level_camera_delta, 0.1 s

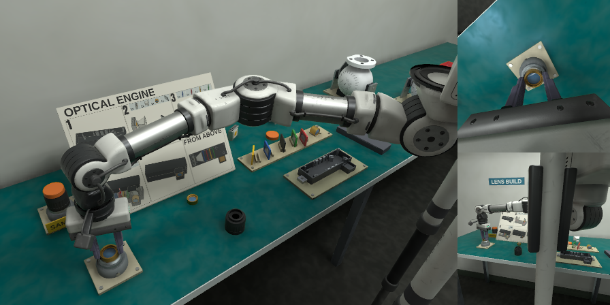R -227 593 435, 0 100 0, -95 0 -31, 36. Base. Camera 657, 3 60 80, 100 -5 0

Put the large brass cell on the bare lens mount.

R500500500500500500511 B500500500
